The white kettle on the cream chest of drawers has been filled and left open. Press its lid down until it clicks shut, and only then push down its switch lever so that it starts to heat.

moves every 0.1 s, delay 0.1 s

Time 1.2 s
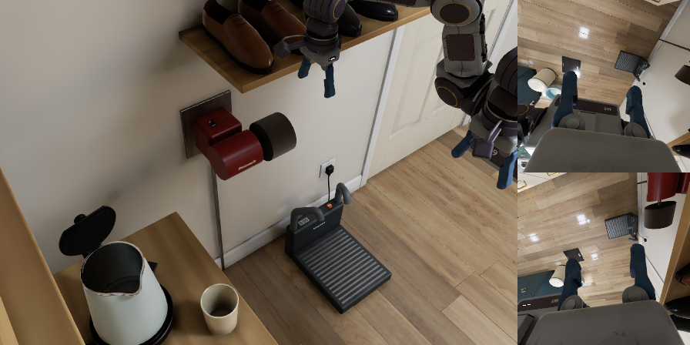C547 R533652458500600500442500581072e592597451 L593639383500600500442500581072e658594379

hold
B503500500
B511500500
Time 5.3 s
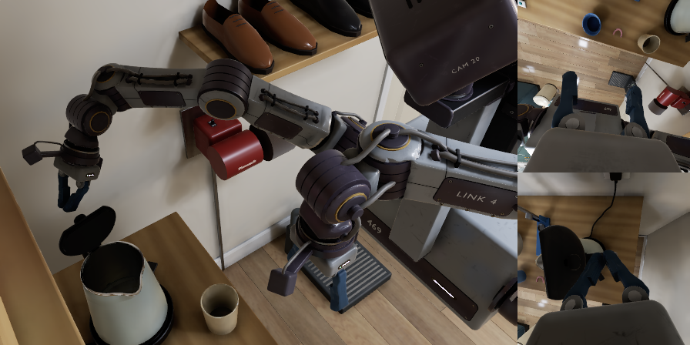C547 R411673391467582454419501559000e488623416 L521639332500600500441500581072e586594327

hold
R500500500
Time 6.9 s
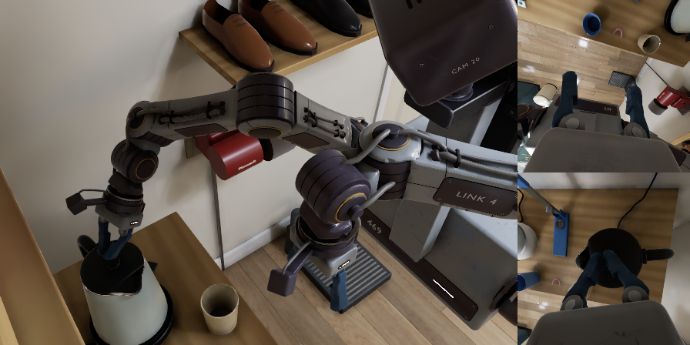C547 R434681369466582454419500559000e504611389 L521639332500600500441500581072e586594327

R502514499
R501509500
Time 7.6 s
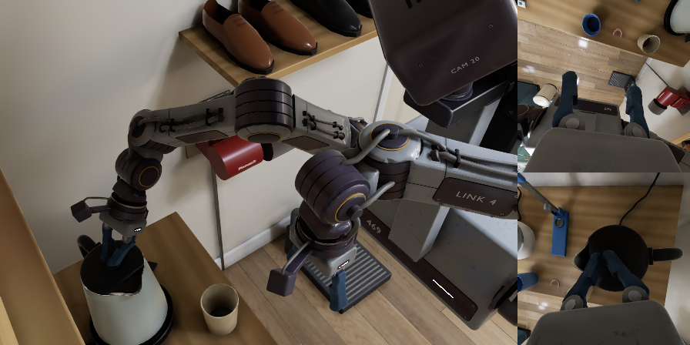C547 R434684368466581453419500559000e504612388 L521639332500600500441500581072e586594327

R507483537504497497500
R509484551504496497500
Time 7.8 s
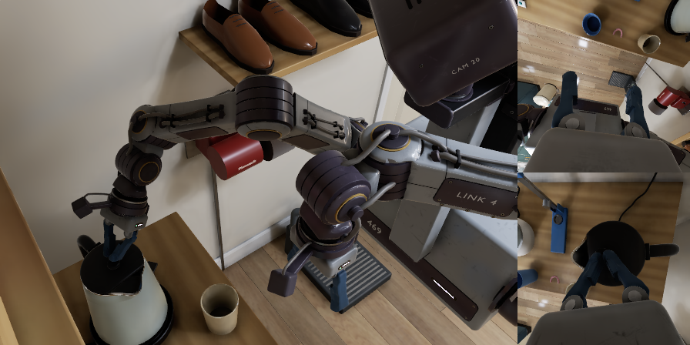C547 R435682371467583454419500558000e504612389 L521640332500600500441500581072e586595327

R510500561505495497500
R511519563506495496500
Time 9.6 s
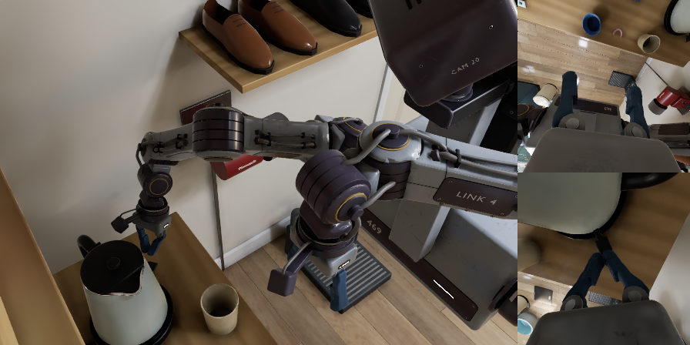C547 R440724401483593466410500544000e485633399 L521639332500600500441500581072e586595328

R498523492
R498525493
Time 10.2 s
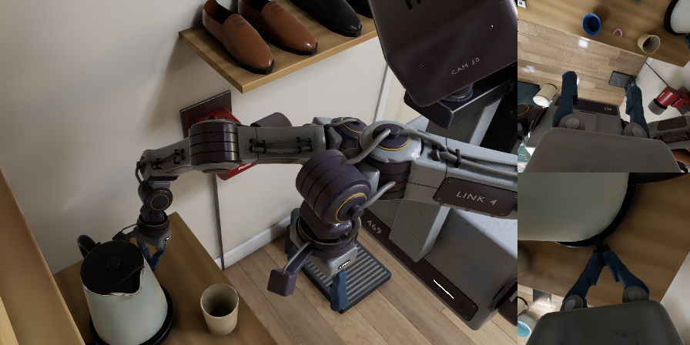C547 R440734398484593466410500544000e483640398 L521639332500600500441500581072e586595328

R500508500
hold
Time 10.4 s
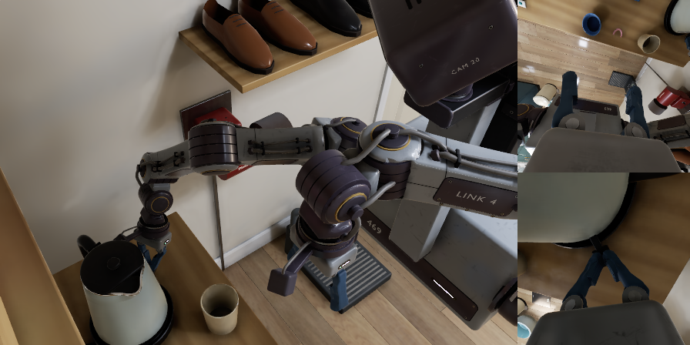C547 R439736398484593466410500544000e483642399 L521639332500600500441500581072e586595328

hold
hold
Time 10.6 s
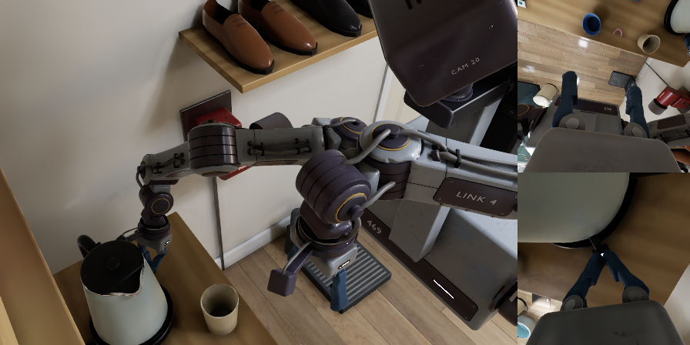C547 R439737398483593466410500544000e483642399 L521639332500600500441500581072e586595327

R501488503503500499500
R502475507505500497540
R504462516508500496540
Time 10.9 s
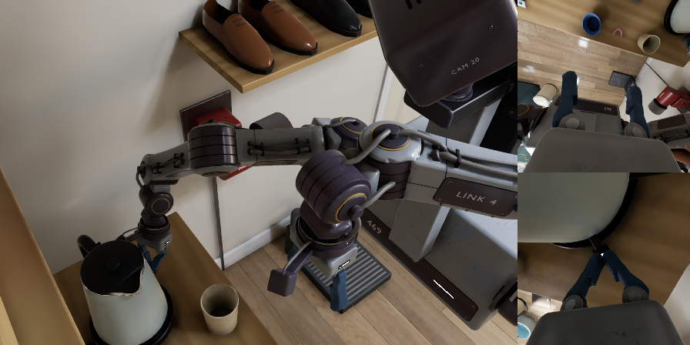C547 R440735398484593468410500544000e483640398 L521639332500600500441500581072e586595327

R506457526510500495540
R509456536512500494540
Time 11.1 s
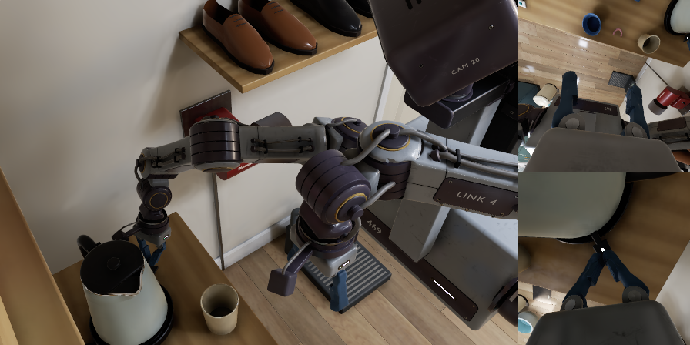C547 R440731400485594470410500544000e484638397 L521639332500600500441500581072e586595327

R510459542512500494540
R510466542511500494540
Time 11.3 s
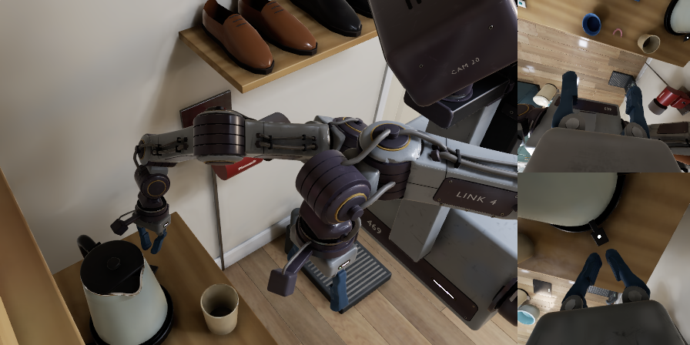C547 R441724405488596476410500544011e486633397 L521639332500600500441500581072e586595327

R510474538509500495540
R507484526506500496540
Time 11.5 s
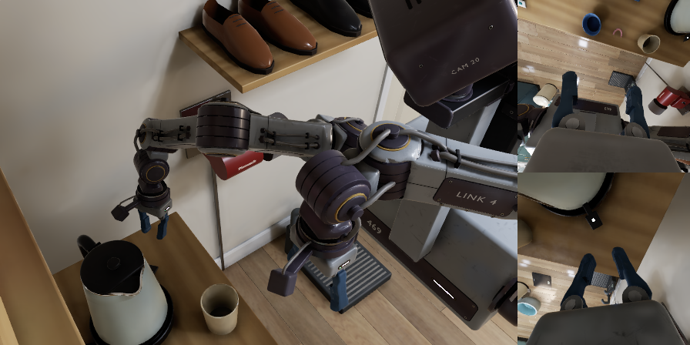C547 R443718412491598482410500544029e488629397 L521639332500600500441500581072e586595327

R504491514503500498534
hold
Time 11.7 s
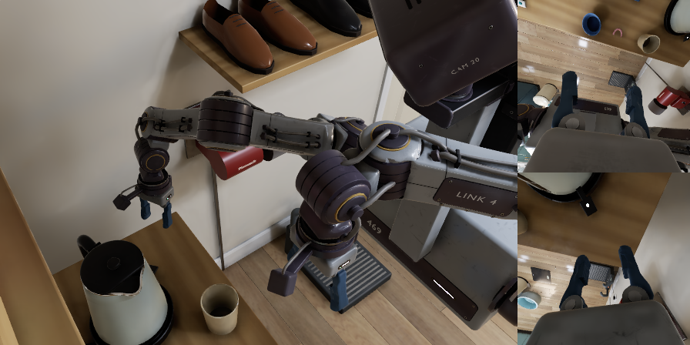C547 R444714417493599486410500544047e488627398 L521639332500600500441500581072e586595327

hold
hold
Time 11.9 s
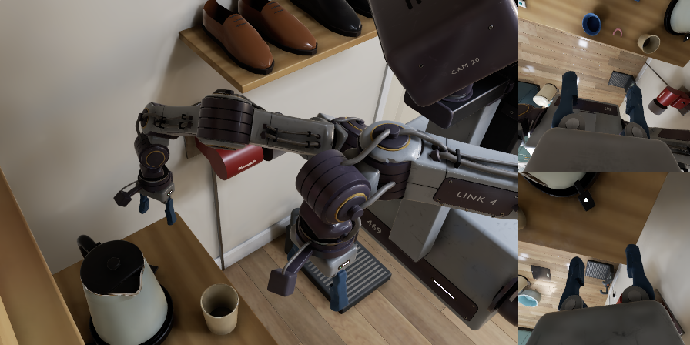C547 R445713418494599487410500544065e488626399 L521639332500600500441500581072e586595327

hold
hold
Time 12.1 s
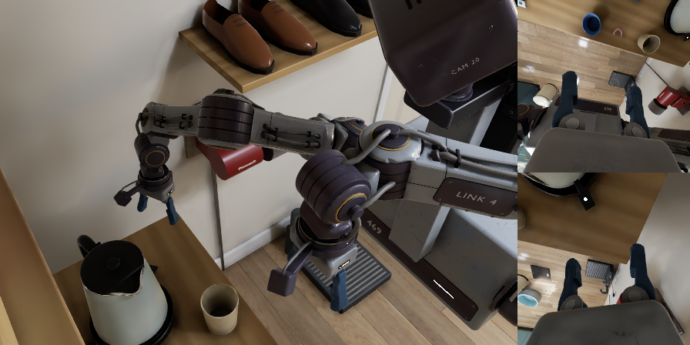C547 R445713418494599487410500544072e488626399 L521639332500600500441500581072e586595327

hold
hold
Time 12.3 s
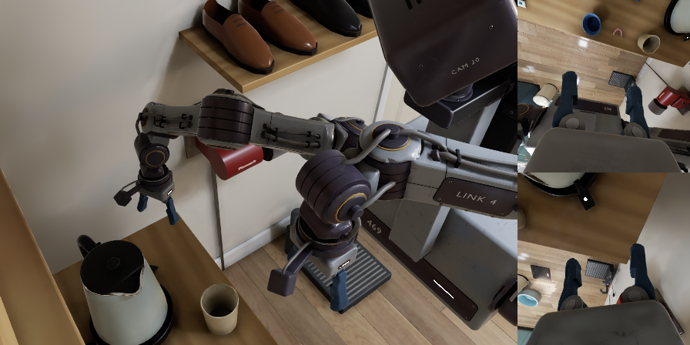C547 R445713418494599487410500544072e488626399 L521639332500600500441500581072e586595327

hold
hold
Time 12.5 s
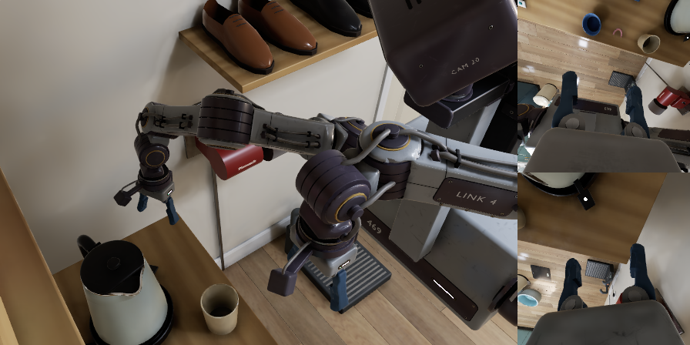C547 R445713418494599487410500544072e488626399 L521639332500600500441500581072e586595327

hold
hold
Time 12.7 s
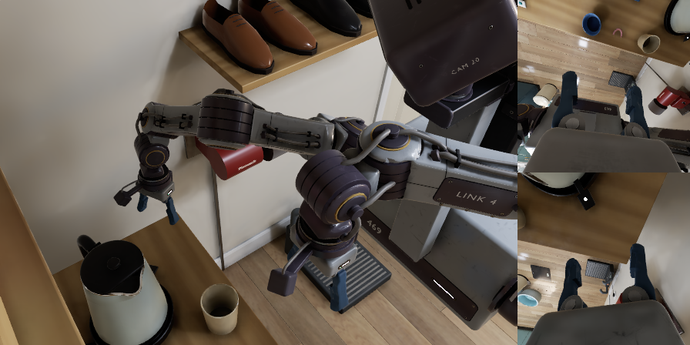C547 R445713418494599487410500544072e488626399 L521639332500600500441500581072e586595327

done
